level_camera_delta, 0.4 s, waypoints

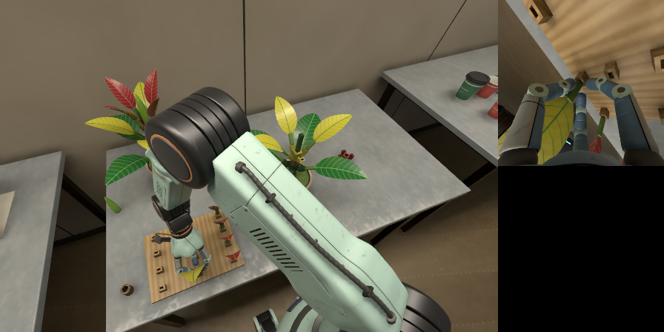R -163 755 184, 14 91 -39, 63 22 74, 19, tips 0 -17 146, 15 9 146, -15 9 146. Base. Head -20 53. Camera 811, 0 80 60, 100 0 0

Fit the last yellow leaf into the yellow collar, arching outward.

R502503495500499499495t500501500i495497500m500499500 B500500500 E501500
